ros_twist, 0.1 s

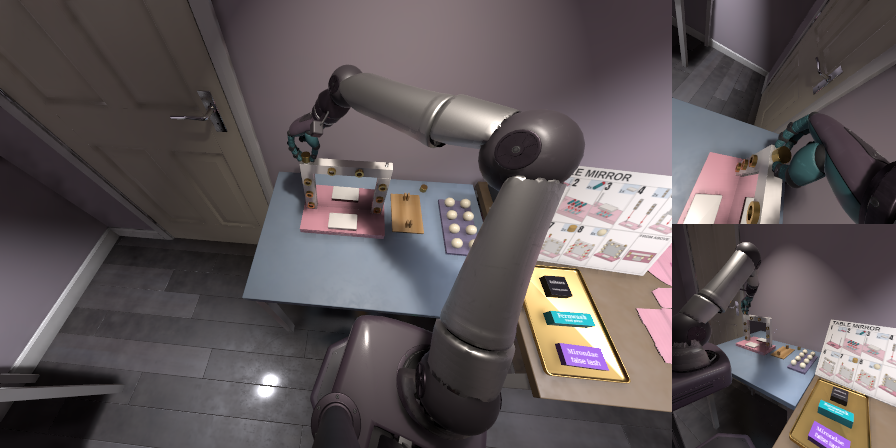R 466 450 262, -1 -2 -100, 0 100 -2, 20, tips 15 29 124, 24 62 125, 6 66 125, -9 40 61, -21 39 55. Base. Camera 7 179 745, 49 19 -85, 36 -93 0

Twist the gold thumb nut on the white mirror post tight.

twist: {linear: {x: 0.008, y: -0.001, z: -0.006}, angular: {x: -0.03, y: 0.01, z: -1.73}}
gripper: {position: 0.005}
thumb: {thumb_x: 0.005, thumb_y: 0.012, thumb_z: -0.011}
index: {index_x: -0.010, index_y: -0.012, index_z: -0.010}
middle: {middle_x: 0.000, middle_y: 0.000, middle_z: 0.000}
ring: {ring_x: 0.000, ring_y: 0.000, ring_z: 0.000}
little: {little_x: 0.000, little_y: 0.000, little_z: 0.000}
cmd_vel: {linear: {x: 0.000, y: 0.000}, angular: {z: 0.00}}
